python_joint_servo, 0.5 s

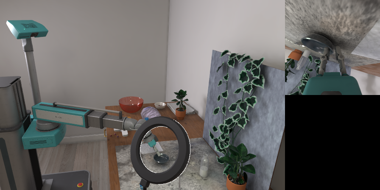R joints 28 76 115 0 -58 -34, 734 -364 29, 47 -25 -85, -4 95 -30, 14. Torso joints 457. Camera 440 -1418 794, 17 92 -34, 98 -18 0
arm.servo_j([0.489, 0.076, 0.115, 0.000, -1.009, -0.602])
arm.gripper.move(0.014)
torso.move(0.457)

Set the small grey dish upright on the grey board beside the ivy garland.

arm.servo_j([0.487, 0.076, 0.115, -0.001, -1.008, -0.600])
arm.gripper.move(0.000)
